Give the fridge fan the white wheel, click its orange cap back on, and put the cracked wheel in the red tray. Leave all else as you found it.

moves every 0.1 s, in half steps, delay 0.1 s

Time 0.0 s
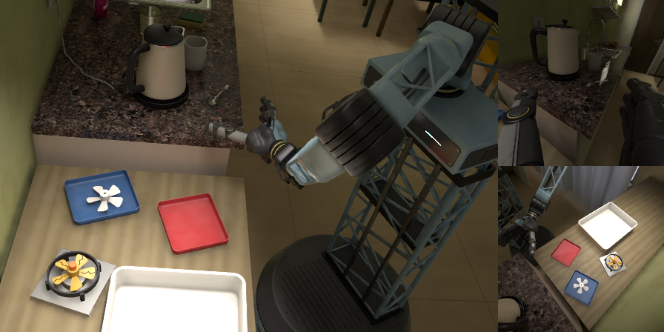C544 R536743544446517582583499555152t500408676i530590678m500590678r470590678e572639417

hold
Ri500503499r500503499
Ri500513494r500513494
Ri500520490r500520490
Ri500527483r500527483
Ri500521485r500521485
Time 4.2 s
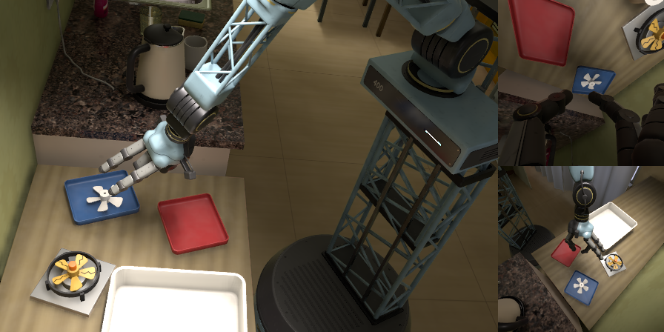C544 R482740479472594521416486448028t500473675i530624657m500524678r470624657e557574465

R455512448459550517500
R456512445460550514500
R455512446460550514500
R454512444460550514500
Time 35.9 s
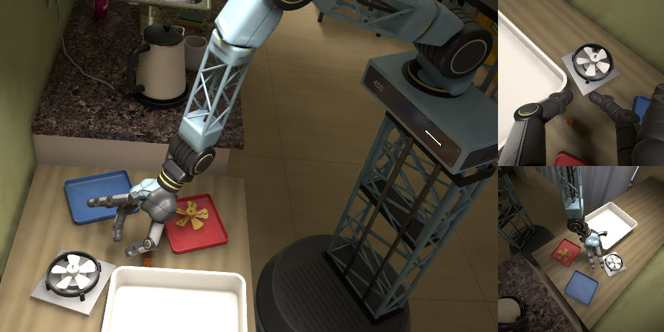C544 R473767445452579461432494573028t500474676i530625657m500524678r470624657e536600478

R553536523497490504500
R539546517497492504500
R526558512499494503500
R515564508499494503500e482564495
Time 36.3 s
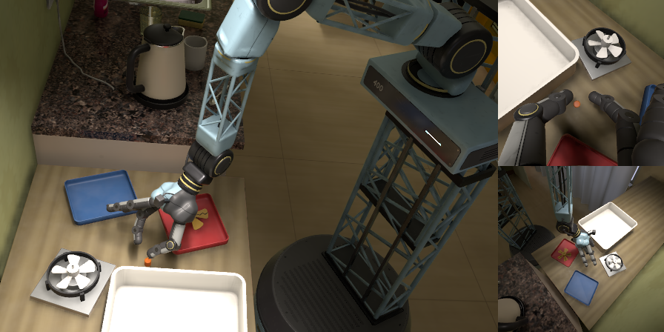C544 R484775449453577457427493568028t500474676i530625657m500524678r470624657e533606479

R507550506e488552493
R504526503e494526496
hold
hold
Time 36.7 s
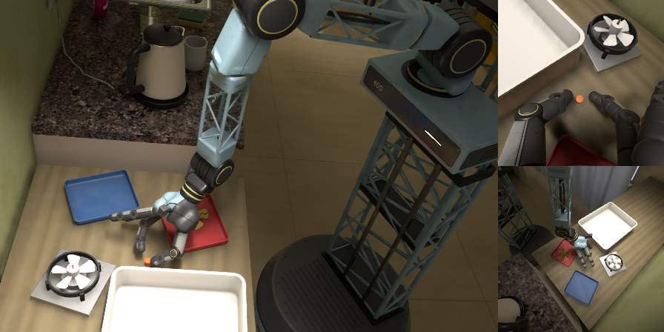C544 R485784450453576455426493566028t500474676i530625657m500524678r470624657e531616478

R498502501m500499500
R498514501t500502500m500497499
R500528500t500505499i500497502m500492498r500496504
R500528500t500501500i500499500m500499500r500501500
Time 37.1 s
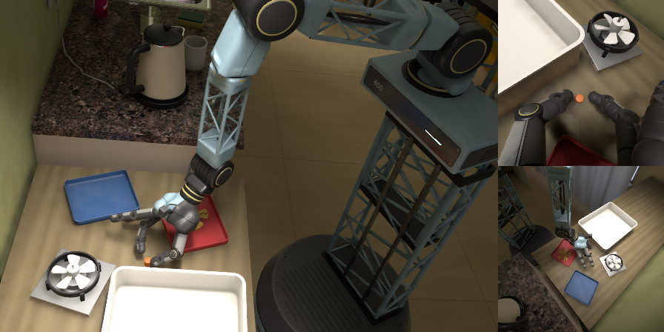C544 R485785450453576456426493567025t500474676i530625657m500523678r470624657e530617478

R500522500i500501499r500501499
hold
hold
Rm500501500r500503497
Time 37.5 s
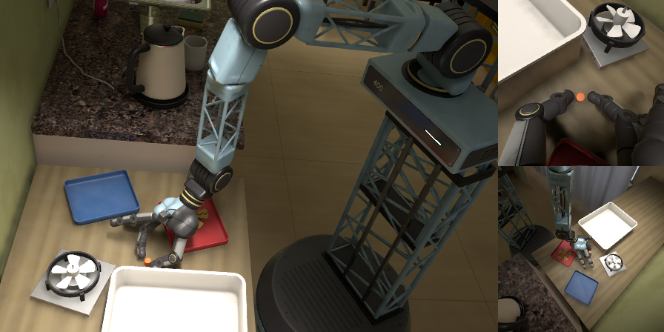C544 R485789450453576456426493567023t500475676i530625657m500522678r470623659e529621478

hold
Rt500501500m500498500r500502498
R503500501t500505500m500495500
hold
Rt500504500m500495500r500503497
Rt500504500m500495500
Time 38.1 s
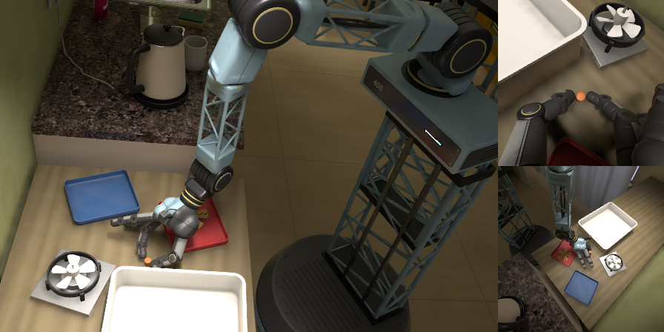C544 R485789450453576456426493567017t500478676i530625657m500519678r470621660e529621478

Rt500504500m500495500
Rt500501500i500499501m500497499r500503497
Rt500501499i500495504m500497498r500501499
Ri500494505r500499500
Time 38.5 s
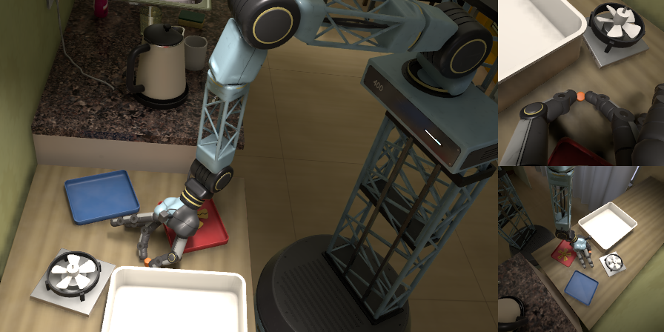C544 R485789450453576456426493567013t500480676i530625657m500517679r470621661e529621478

Rt500504499i500494505m500495499r500499501
R500498500i500494505
R500486500
R500470500
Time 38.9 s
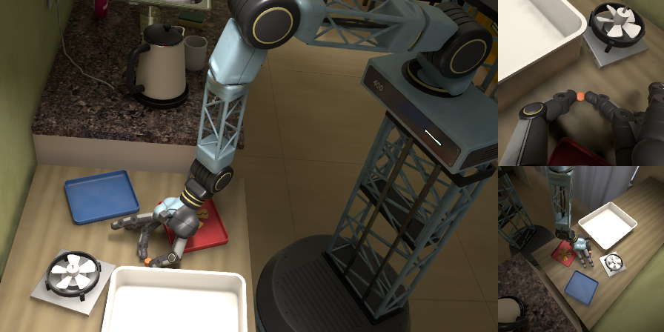C544 R485789450453576456426493567013t500481676i530618663m500516679r470617663e529621478

R500446500500504500500e514446498
R500430500500508500500e523428492
R498424496500510500500e526426490
R493430494500512500500e526432490
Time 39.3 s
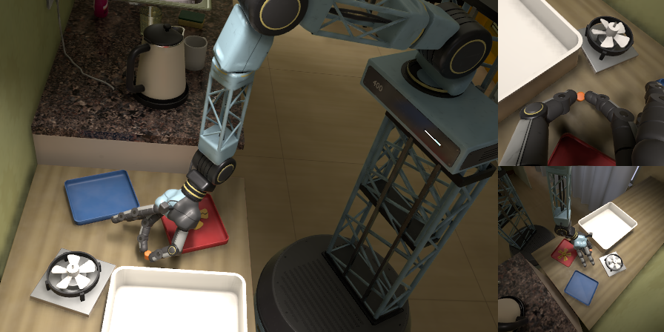C544 R485779450452576457428493569012t500481676i530615665m500516679r470619662e532611477

R476442487500514500500e523446489
R459454479500516500500e520462486
R437466470500518500500e518478478
R423476464500520500500e516494468
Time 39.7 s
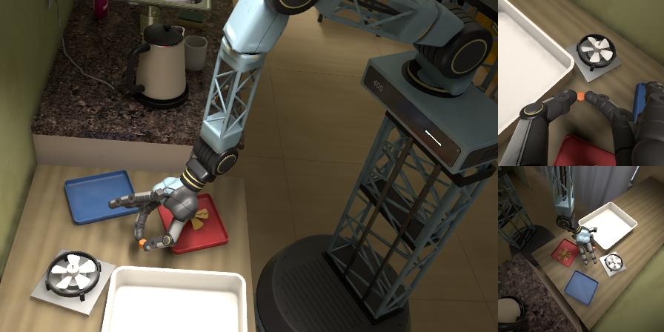C544 R481767448448576462435493575012t500481676i530615665m500516679r470619662e537600475

R413486457500524500500e515508457
R408494455500526500500e514520449
R407498453502524499500
R408500455501522502500
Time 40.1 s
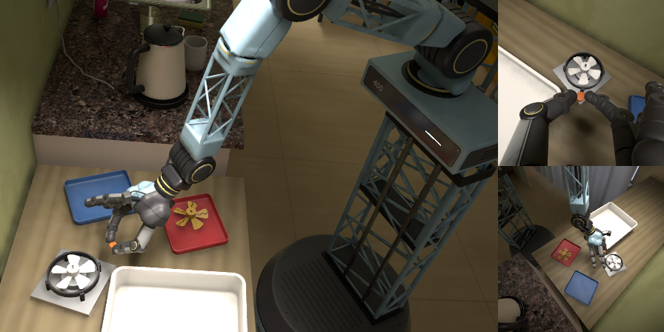C544 R463764440443576470448494585012t500481676i530615665m500516679r470619662e540601468

R419508459501518502500
R433518466501514502500
R457526479501508502500
R480528492501504502500
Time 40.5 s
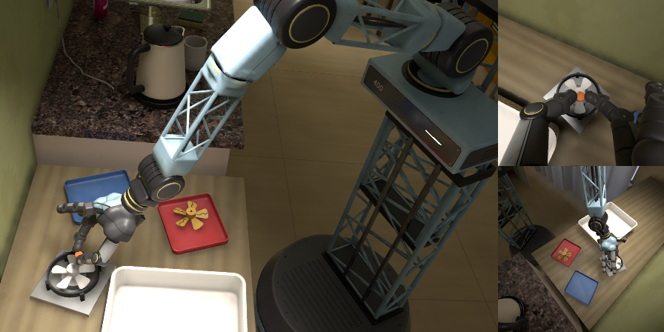C544 R446765432440577478459494591012t500481676i530615665m500516679r470619662e540610460

R496520500
hold
hold
hold
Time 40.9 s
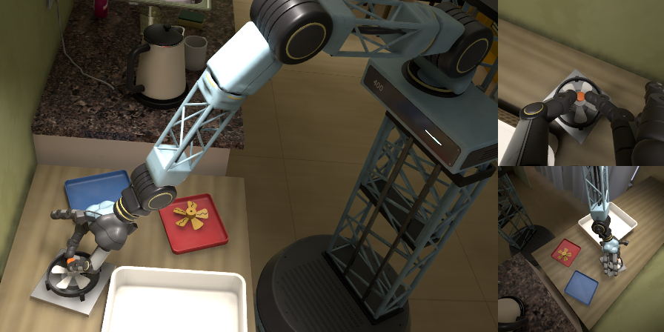C544 R443769430439576480461493592012t500481676i530615665m500516679r470619662e540615458

R502504504
R502506504
R502508504
R501506502
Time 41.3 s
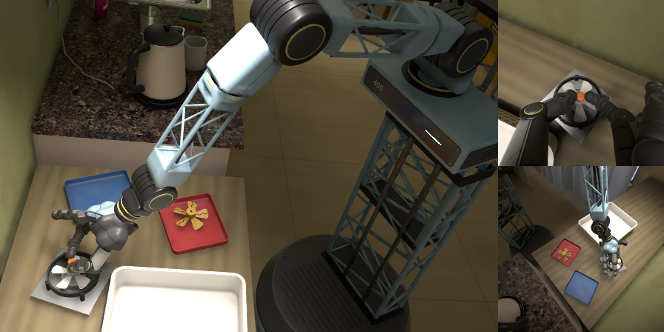C544 R444770431439576480461493592012t500481676i530615665m500516679r470619662e540615458

R500508500
R500508500
R500510500
R500510500
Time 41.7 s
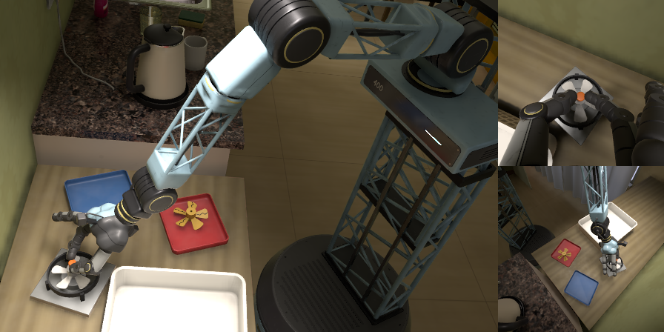C544 R444772431439576480461493592012t500481676i530615665m500516679r470619662e540617458

hold
hold
hold
Rt500505498m500491496
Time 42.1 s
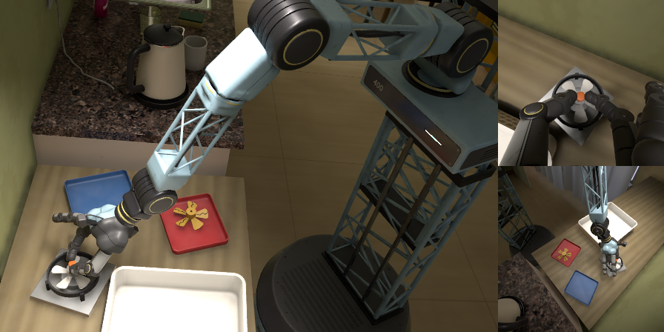C544 R444773431439576480461493592012t500481676i530615665m500516679r470619662e539618457

R500502500t500512495i500499501m500480491r500499501
Rt500521491i500496502m500468483r500497503
R500502500t500525488i500494504m500463479r500494505
R500506500i500493505m500463479r500493505
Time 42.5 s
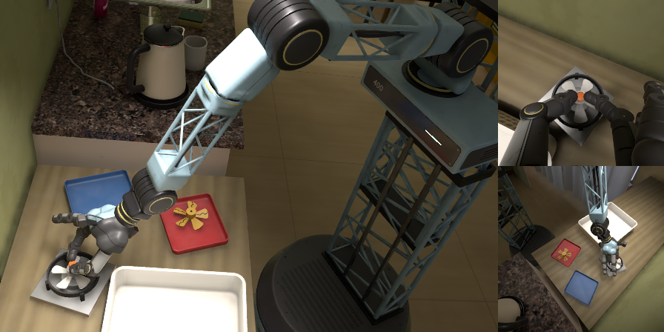C544 R444773431439576480461493592009t500482675i530612667m500515678r470616664e539618457

R500512500i500492505r500493505
R500516500i500493504r500494504
R501520502r500494504
R501522502i500495502
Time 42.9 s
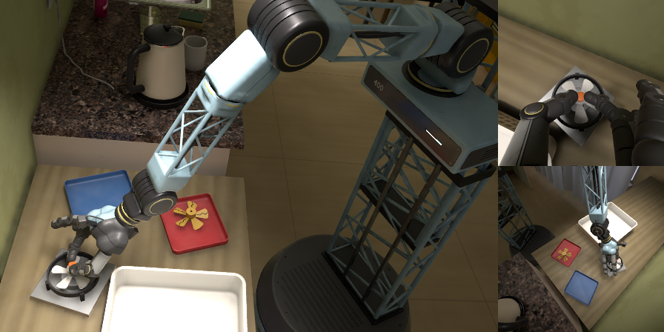C544 R444773431438576479461493592009t500483675i530603673m500515678r470609670e539619457

R501526502
R501530502i500495502r500498501
R501534502i500495502
R501534502
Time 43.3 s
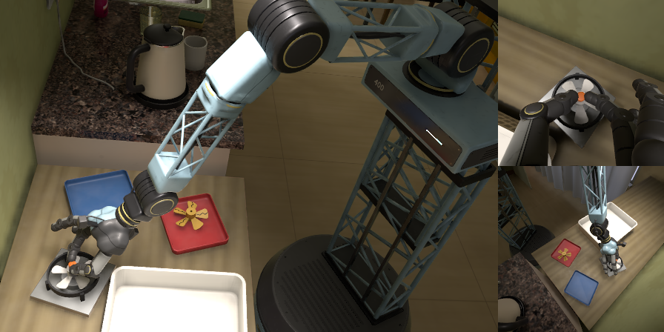C544 R444774431438575479461493592009t500483675i530598675m500516677r470604672e539619457

Rr500498501
hold
R501530502
R501520502r500497501e500512496
R501508502e503500496
R501500502r500497501
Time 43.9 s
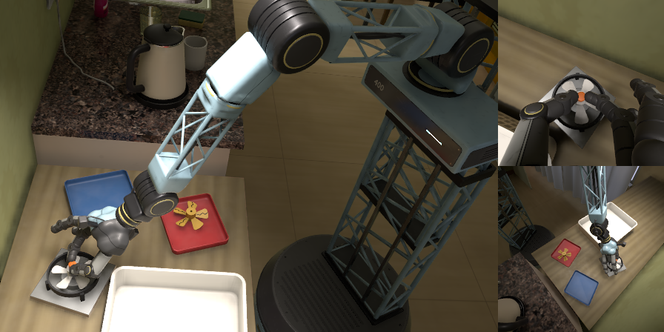C544 R444774431438575479461493592009t500484674i530595676m500516677r470602674e539619457

R499494503r500496502
hold
R501496502m500463480r500496502
hold
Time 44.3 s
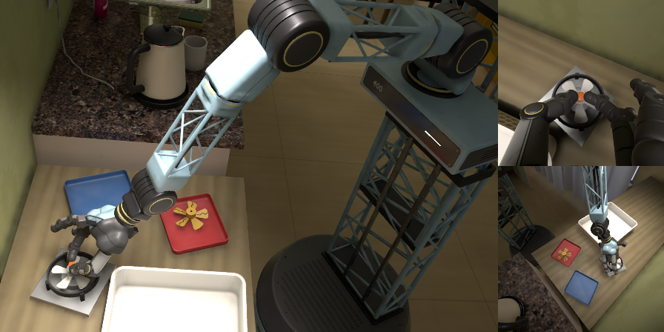C544 R444773431439576480461493592009t500483675i530595676m500515677r470597675e540618457

hold
R500500500t500518492m500472486
Rt500506497m500490496r500501500
Rt500499500m500499500
R500502500m500501500
hold
Rt500500499
Rt500498500m500502500
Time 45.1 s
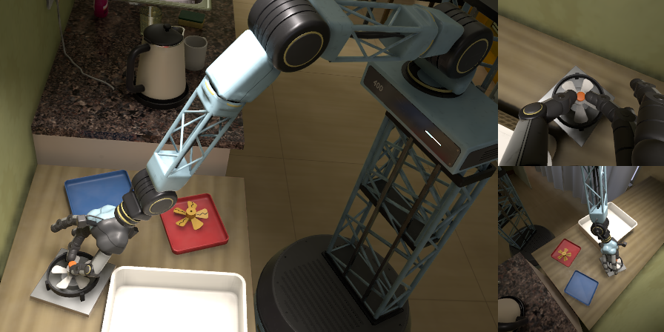C544 R444773431439576480461493592014t500481675i530595676m500517678r470596676e540618457

Rt500493500i500510495m500507500r500509495
Rt500490500i500517491m500510499r500515491
Rt500493501i500517490m500507500r500516490
Ri500516489m500503500r500515489
R501496502t500497500i500513491m500502500r500514489
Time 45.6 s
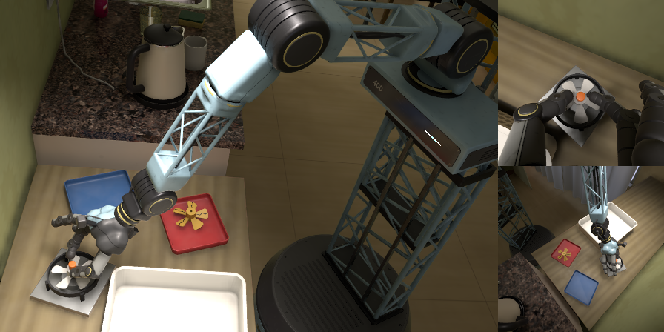C544 R444773431439576480461493592030t500473675i530609668m500526677r470609669e540618457

R505476502t500495500i500509493m500505500r500511492
R509456505498500501500t500492500i500505495m500508500
R517440508495500504500t500489500i500502498m500511500r500503498
R528440513494500505500t500490500i500503497m500510500
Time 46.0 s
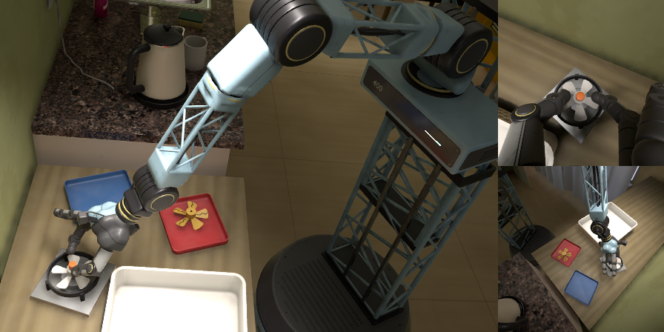C544 R444769431438576479461493592039t500468676i530620661m500530678r470624658e540614458

R538438515489500510500i500503497e512434521
R545436521487500510500t500496500i500505496e512436525
R548440522487498510500i500505496e512440525
R543448520490498507500
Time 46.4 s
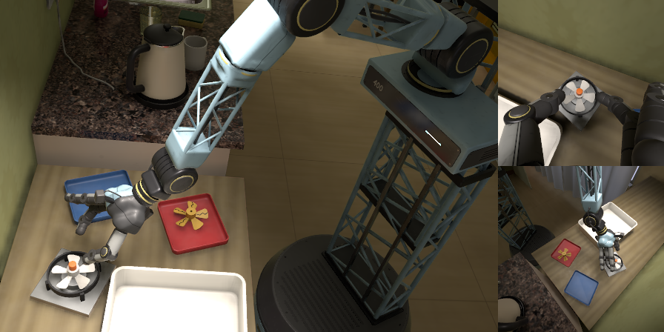C544 R452756434434571475462497592058t500459676i530619662m500540678r470624657e543601462

R528470511i500503497
R511490504498500501500i500502498
hold
hold
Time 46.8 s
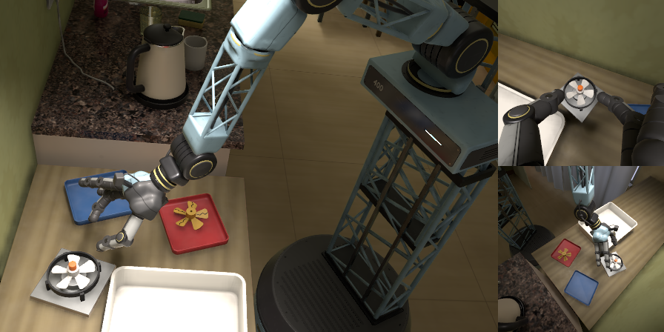C544 R458748437432567471461500592059t500458676i530624658m500540678r470624658e545593465

hold
hold
hold
hold
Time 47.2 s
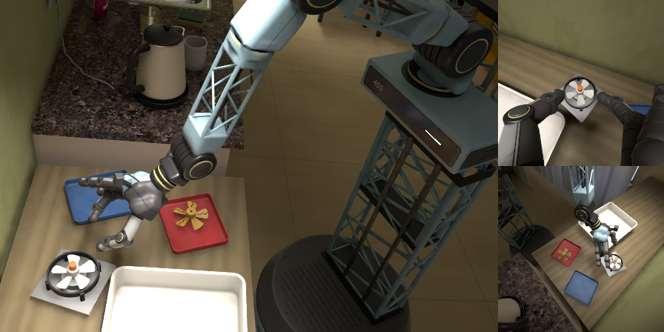C544 R458748437432567471461500592059t500458676i530624657m500540678r470624658e545593465

hold
hold
hold
hold
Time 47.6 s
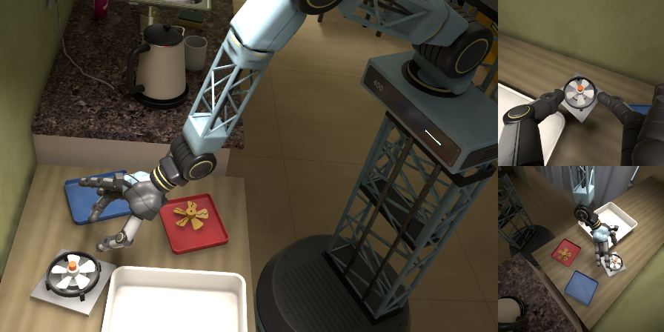C544 R458748437432567471461500592059t500458676i530625657m500540678r470624658e545593465

hold
hold
hold
hold
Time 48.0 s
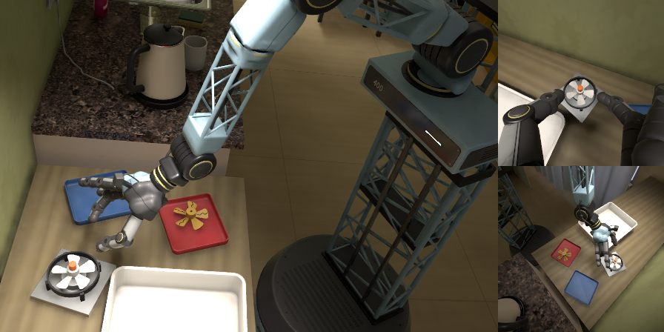C544 R458748437432567471461500592059t500458676i530625657m500540678r470624658e545593465

done
